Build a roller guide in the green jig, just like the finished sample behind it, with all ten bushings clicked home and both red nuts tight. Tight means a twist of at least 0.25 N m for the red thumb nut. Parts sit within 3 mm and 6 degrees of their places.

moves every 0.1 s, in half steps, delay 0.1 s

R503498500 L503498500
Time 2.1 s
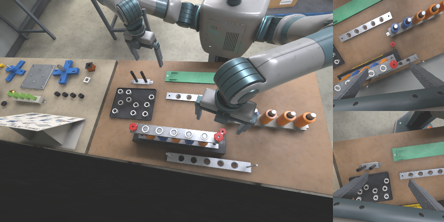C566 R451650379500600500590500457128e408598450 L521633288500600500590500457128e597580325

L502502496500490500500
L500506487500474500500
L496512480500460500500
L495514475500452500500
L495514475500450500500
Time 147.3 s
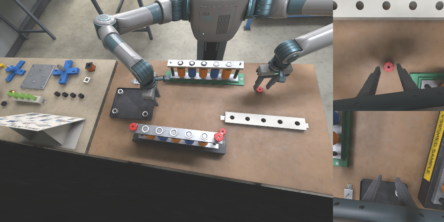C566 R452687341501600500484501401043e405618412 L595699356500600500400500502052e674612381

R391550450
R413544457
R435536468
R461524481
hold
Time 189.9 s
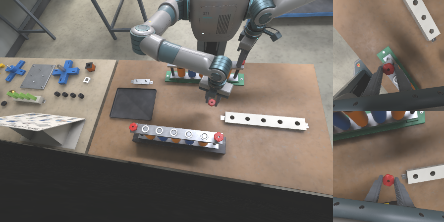C566 R523681335500600498591499459036e450612380 L565668378500600500440500420036e646575389

R432460603503448500500e413482548
R429460602503446500500
R428460601501446502500
R426460599501446502500
R425460598501448502500
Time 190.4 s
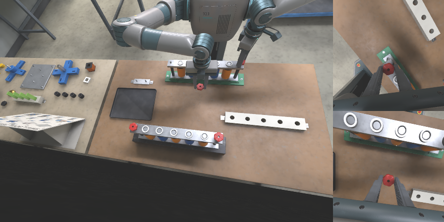C566 R511674353501600498600499490036e436609389 L565668378500600500440500420036e646575389

R421462596503448503500
R420464594504448502500e421500565
R420464594504448502500e421502568
R418466593503448500500e422506572
R417466591501448502500e422512575
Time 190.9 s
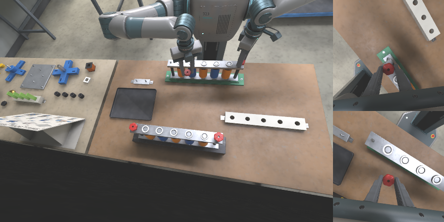C566 R496667371500600499597500526036e419609401 L565668378500600500440500420036e646575389

R417472589501448502500e424518575
R421476583501452502500e430522573
R435488569503460500500e443524560
R451500551503470500500e459522544
R470506530503480500500
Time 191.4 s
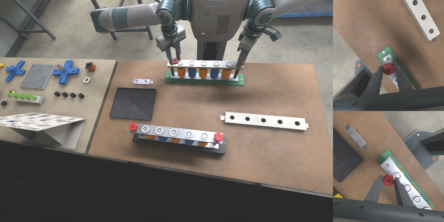C566 R481662387500600499584500555036e405612416 L565668378500600500440500420036e646575389

R486504514501490502500
hold
hold
hold
R492500509
R486502517
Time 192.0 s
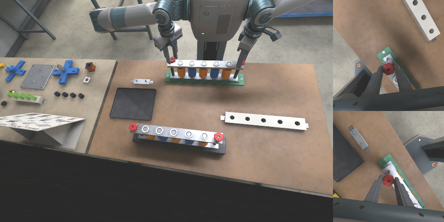C566 R479663390500600500580500560036e402614419 L565668378500600500440500420036e646575389

R482506522
R482506522
R488508517
R492508512
R495508507
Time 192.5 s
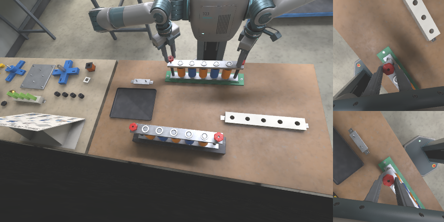C566 R476664393500600499580500560036e399615423 L565668378500600500440500420036e646575389

R498508504
R500508503
R500508503
R500510500
R500510500
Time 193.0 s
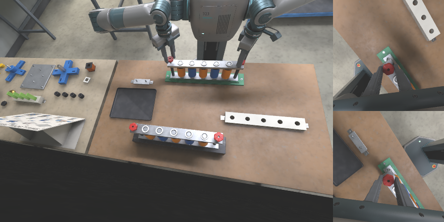C566 R476666393500600500580500560036e398616423 L565668378500600500440500420036e646575389

R498514501
R500512503
R500508503
hold
hold
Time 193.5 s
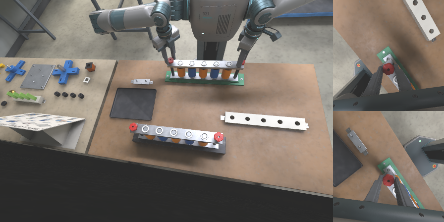C566 R476668393500600500580500560036e398618423 L565668378500600500440500420036e646575389

R500504503500548500500e501488507 L497504503501548502500
R500504503500598500500 L497504503500598500500
R500504503500640500500e501468520 L497504503500638500500
R498504501502656499500 L497504503501654502500e517566445
R497504503502662499500 L497504503501660502500
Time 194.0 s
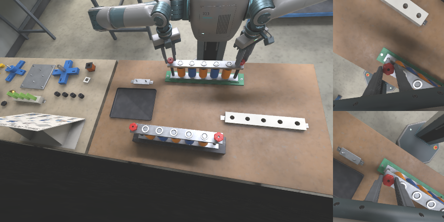C566 R476668393500600500599500514036e398615424 L565668378500600500409500458036e647580385

R497504503500664500500e503464523 L497504503501662502500
R497504503500664500500 L496504501501664502500
R497504503500664500500e506460523 L496504501501664502500e506564454
R497504503500664500500 L494504502501664502500
R497504503500664500500e509458524 L494504502498664501500
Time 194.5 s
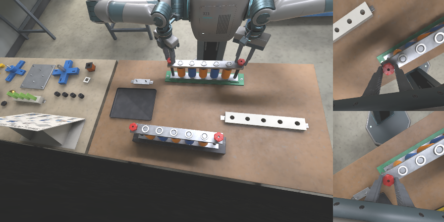C566 R476668393500600500557500418036e399607429 L566668378500600500422500562036e650592375

R497504503500664500500 L494504502500664503500
R497504503500666500500e512458524 L494504502500664503500e497562461
R497504503500666500500 L494504502500664503500
R497504503500666500500e516456526 L494504502500664503500
R495504504500664500500 L494504502500664503500e492560468
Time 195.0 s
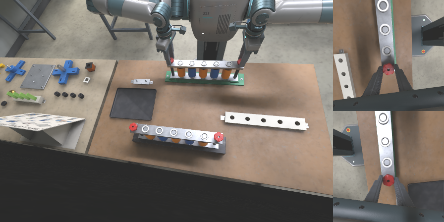C566 R476668393500600500451500413036e401599433 L566668378500600500521500598036e649603368

R497504505500664500500 L494504505498664501500
R497504505500664500500e523452525 L494504505498664501500
R497504505500664500500 L494504505500664500500
R498504504500664500500e530448524 L495504504501664502500e485564469
R498504504500666500500 L495504504501664502500
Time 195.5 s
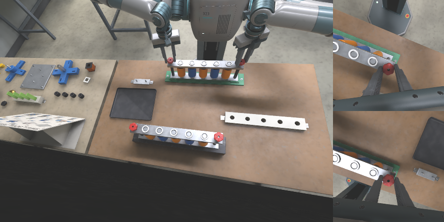C566 R476668393500600500400500505036e405590439 L566668378500600500597500524036e647614361

R498504504500666500500e539444525 L495504504501664502500e482564471
R498504504500666500500 L495504504501664502500
R498504504500664500500e548436527 L495504504501664502500e476564473
R498504504500648500500 L495504504501648502500
R498504504500568500500e507494499 L497504505501568502500
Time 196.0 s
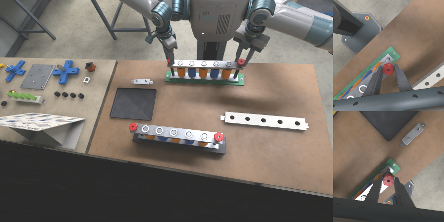C566 R476668393500600500470500595036e414576446 L565668378500600500557500418036e642627355

R498504504500476500510 L497504505501474502510
R498504504500400500500 L497504505501400502500e518468516
R500502503500362500500 L498504504501360502500
R501498502500346500500 L501498502500346500500e526444525
R501498502500340500500 L503498500500340500500
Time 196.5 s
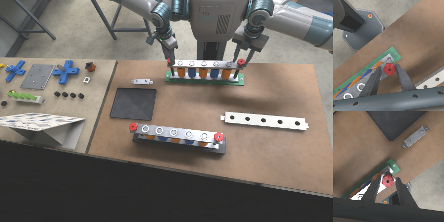C566 R475669393500600500435500576046e409583443 L565669378500600500585500447046e643625356

R501498502500340500500e473552468 L501498502501338502500e520444530
R500498503500340500500 L501498502501338502500
R500498503500338500500e482548471 L501498502501338502500
R501498502500338500500 L501498502500338500500
R501500502500338500500e484544471 L501498502500338500500e513446531
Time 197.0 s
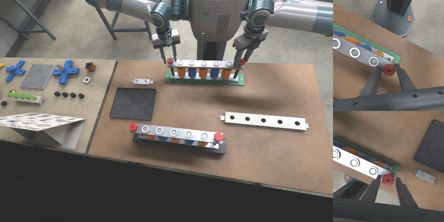C566 R475669393500600500403500477046e403593437 L565669378500600500586500552046e647614362

R501500502500338500500 L500498503500340500500
R501500502500338500500e487542475 L501498502501340502500e509444534
R501498502500338500500 L501498502501340502500
R501498502500340500500e491540474 L501498502500338500500
R501498502500340500500 L501498502500338500500
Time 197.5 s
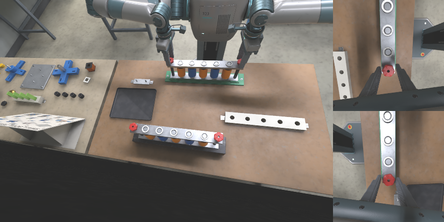C566 R476669393500600500478500402046e400602432 L565669378500600500492500600046e649603368

R501500502500340500500e492540475 L501498502500338500500e499444537
R500500503500338500500 L500498503500338500500
R501500502500338500500e495538475 L501498502500338500500e496442542
R500500503500338500500 L501498502500338500500
R500498500498338501500e498536476 L501498502500338500500e491440546
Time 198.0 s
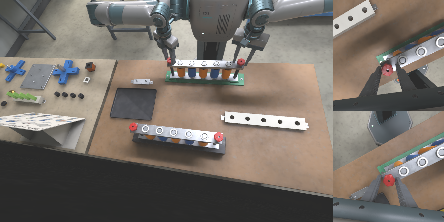C566 R475669393500600500584500445046e398611427 L565669378500600500404500527046e649589377

R501498502498338501500 L501498502500338500500
R501498502498338501500e500536474 L501498502500340500500
R501500502501338502500 L501498502500340500500
R501500502501340502500e501538473 L501498502500338500500e473434556
R501500502501350502500 L501498502500348500500
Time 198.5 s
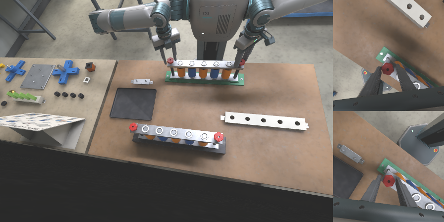C566 R475669393500600500586500551046e398619422 L565669378499600500433500426046e646577387

R501498502500428500500 L501498502500426500500
R500498503500522500460e501494504 L501498502500524500460
R501498502500602500460 L501500502500602500460
R503500500500642500460e501464523 L503500500500642500490e521560447
R501500502500656500490 L502500499498656501490
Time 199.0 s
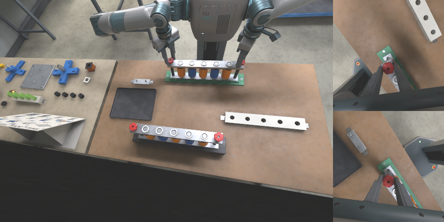C566 R475669394500600500590500544036e398619422 L565669379500600500428500430037e646578386

R500500500498662501490e502460522 L502500499498662501490
R500500500498662501490 L499500498498664501500
R498500501498664501500e503460523 L499500498498664501500e512564451
R498500501498662501500 L497500497498664501500
R496500501498662501500e506460526 L496500498498662501500e506562457
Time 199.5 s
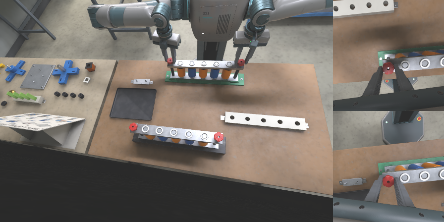C566 R476669393500600500586500449036e398613425 L566669379500600501402500522037e649588378

R496500501500662500500 L493500498500662503500
R496500501500664500500e508458525 L493500498500662503500e501560460
R494500502498664501500 L492500499500664503500
R495500504498664501500e509458524 L490500500500664503500
R494500505500662500500 L488500502500664503500e492560462
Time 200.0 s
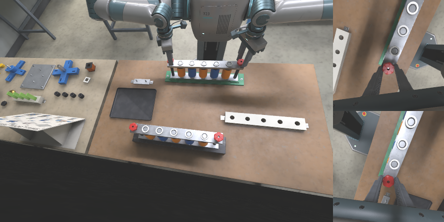C566 R476669393500600500493500400036e400605430 L566669378501600500476500597037e650599370

R494498505500662500500 L488500502500664503500e492558465
R494498505500662500500 L488500505500664503500e492560465
R495498507500664500500 L489500506500664503500e491560466
R495498507500664500500 L492500506500664503500e489562468
R495500507500664500500 L492500506501664502500e489562468
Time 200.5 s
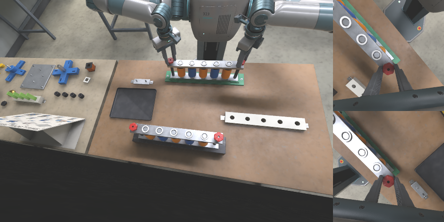C566 R476669393500600500408500461036e402596435 L566669378500600499576500565036e648610364

R495500507500662500500e523452528 L494500505501664502500e485564469
R497500505502662499500e527450527 L494500505501664502500e483564470
R498500507502662499500 L494500505501664502500e479564471
R498500507502664499500 L495500504501662502500e477564472
R499500506500664500500 L495500504501662502500
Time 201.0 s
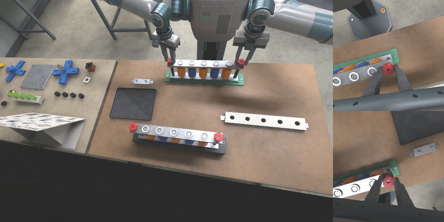C566 R475669393500600500424500565036e406587441 L565669378500600499592500461036e645621358

R499500506500658500500 L497500505501658502500e474564475
R501498504500618500500 L498500504501620502500
R501498504500570500500 L498500504
L498500504501532502500
hold
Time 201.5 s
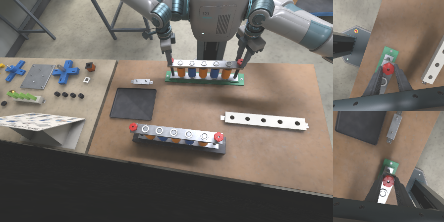C566 R475669393500600500497500600036e413577446 L565669378500600500533500406036e641630354

hold
hold
R503498503500540500500e487520485 L498500504501526502500e512486508
R503498503500564500500e473542473 L498500504501552502500e520470515
R503498503500522500500 L500500503501574502500e517478512
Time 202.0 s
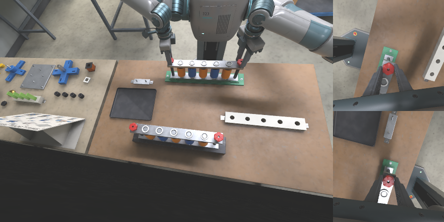C566 R475669393500600500509500600036e413577446 L565669378500600500525500403036e641630354

R503498503500448500510 L500500503501570502500
R504498502500386500500 L500500503501510502500
R501500502500354500500 L500500503501438502510e515478511
R500500500500344500500 L500500503501380502500
R498500501500340500500 L500500503501352502500e523450525
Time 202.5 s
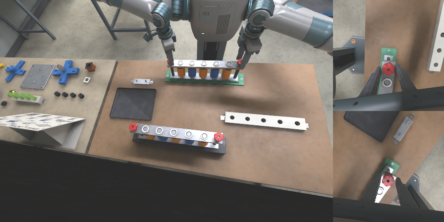C566 R476669393500600500463500593046e406588440 L565669378500600500515500401046e643626356

R501498502500340500500 L500498503501342502500
R501498502500338500500e482548471 L501498502501340502500e520446528
R501498502500338500500 L501498502501338502500
R501498502500338500500e487542475 L501498502500338500500e516446529
R500500503500340500500 L501498502502338499500
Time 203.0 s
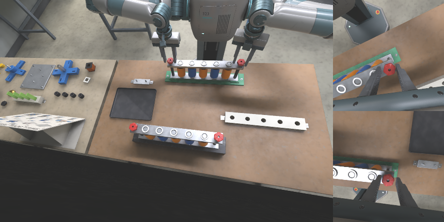C566 R475669393500600500400500509046e401598434 L565670378499600500594501466046e647616361

R500500503500340500500e490542475 L501498502502338499500e513446531
R501500502500338500500 L501498502501338502500
R501498502500338500500e492540475 L501498502501340502500e512446534
R501498502500338500500 L503498503500340500500
R501498502500338500500e495538475 L501498502500340500500e505444535
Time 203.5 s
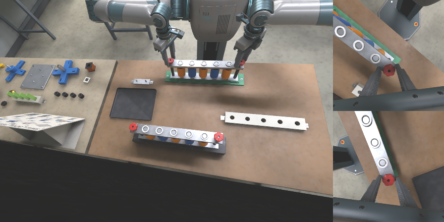C566 R475669393500600500447500415046e399606430 L565670378500600501572500569046e649605367

R501500502500338500500 L500498503500338500500
R501500502500338500500e498536476 L500498503500338500500e502444537
R501500502501340502500 L501498502500338500500
R501498502501340502500 L501498502500338500500e497442541
R501498502500338500500 L501496502500338500500
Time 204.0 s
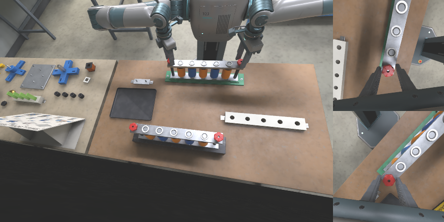C566 R475669393500600500552500415046e398614425 L565670378500600500471500596046e649594374

R501498502500338500500e499538477 L501496502500338500500e491440546
R500498503500338500500 L501498502500338500500
R500498503500338500500e502536475 L501498502500340500500e484436550
R501500502500338500500 L501498502500340500500
R501500502498354501500e505536475 L501498502500338500500
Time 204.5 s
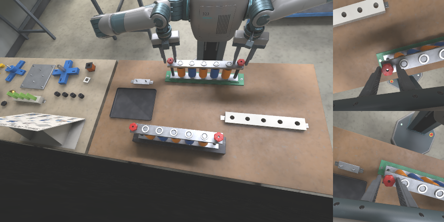C566 R475669393501600500598499520046e398623420 L565669378499600501400499505046e647579385

R501500502498438501500 L501498502500338500500
R501498502498532501460e501490504 L501498502500354500500e466438556
R501498502500608500460 L501498502500438500500
R500498503500644500463e499464521 L501498502500532500460
R500498500500658500500 L500500500500608500460
